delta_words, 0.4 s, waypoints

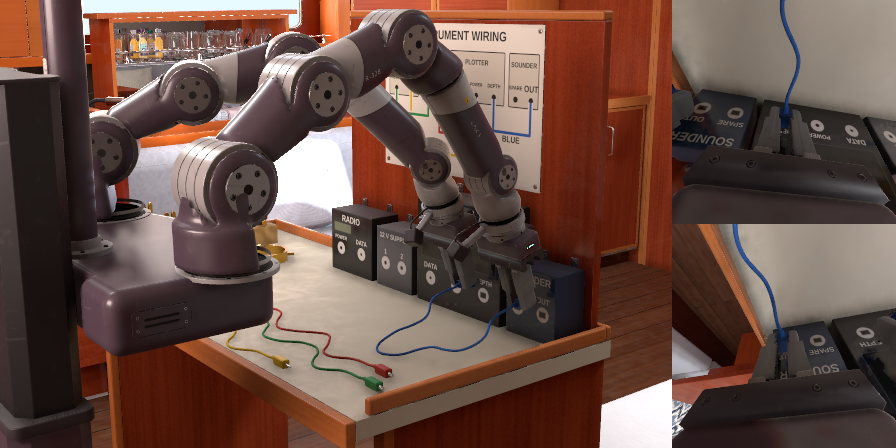R 290 469 1484, 27 94 20, -58 -1 81, 16. L 211 467 1595, 28 94 21, -58 -1 81, 16. Base. Camera 1398, 0 23 97, 100 1 0

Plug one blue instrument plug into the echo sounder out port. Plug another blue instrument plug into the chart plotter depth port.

R right 8 down 28 away 6 close 16 L right 5 down 28 away 5 tipnear 1 close 16 B500500500
